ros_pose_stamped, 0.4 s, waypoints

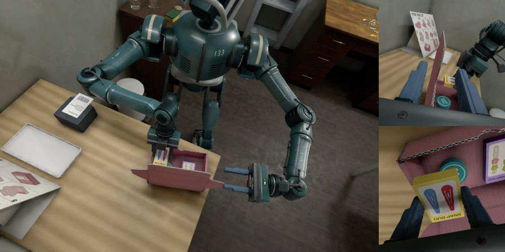R 492 -88 905, 31 -1 -95, 3 100 0, 51. L 585 135 1044, 1 -100 0, -100 -1 4, 40. Base. Camera 770 -29 1632, -51 3 -86, -13 98 12
right_pose: {position: {x: 0.4915, y: -0.0882, z: 0.9050}, orientation: {x: 0.015, y: 0.988, z: 0.000, w: 0.157}}
right_gripper: {position: 0.0510}
left_pose: {position: {x: 0.5847, y: 0.1351, z: 1.0440}, orientation: {x: 0.512, y: -0.487, z: 0.492, w: 0.509}}
left_gripper: {position: 0.0402}
base: {forward: 0.0000, left: 0.0000, turn_left: 0.000}

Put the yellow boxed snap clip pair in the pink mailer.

right_pose: {position: {x: 0.4923, y: 0.0197, z: 0.9047}, orientation: {x: 0.001, y: 0.987, z: 0.005, w: 0.158}}
right_gripper: {position: 0.0489}
left_pose: {position: {x: 0.5847, y: 0.1352, z: 1.0440}, orientation: {x: 0.512, y: -0.490, z: 0.493, w: 0.505}}
base: {forward: -0.0005, left: 0.0002, turn_left: 0.000}
